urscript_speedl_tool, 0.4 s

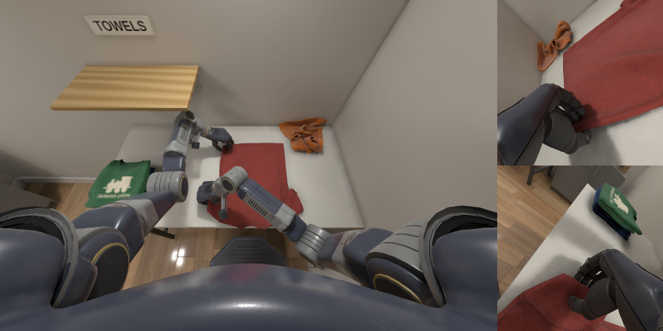R -157 677 213, 0 100 0, -100 0 7, 26, tips 15 26 124, 21 67 125, 4 67 125, -13 66 122, -28 70 110. L -121 679 487, 7 100 1, -99 7 -14, 23, tips 15 -28 124, 21 -66 125, 4 -65 125, -13 -65 122, -28 -67 109. Base. Head 0 60. Camera 695, 0 87 50, 100 0 0

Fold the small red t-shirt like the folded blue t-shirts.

speedl(in_tool([0.000, -0.012, 0.000, 0.00, 0.00, 0.00]), a=5) # right
rq_move(218) # right
set_thumb([0.000, 0.012, 0.000]) # right
set_index([0.000, -0.018, 0.000]) # right
set_middle([0.000, -0.018, 0.000]) # right
set_ring([0.000, -0.022, 0.000]) # right
set_little([0.002, -0.021, 0.000]) # right
speedl(in_tool([-0.001, -0.014, 0.001, 0.00, 0.00, 0.00]), a=5) # left
rq_move(221) # left
set_thumb([0.001, -0.011, 0.000]) # left
set_index([0.000, 0.010, 0.000]) # left
set_middle([0.000, 0.016, 0.000]) # left
set_ring([0.000, 0.022, -0.002]) # left
set_little([-0.001, 0.019, 0.000]) # left
set_base([0.000, 0.000, 0.000])
set_head([0.00, 0.00])
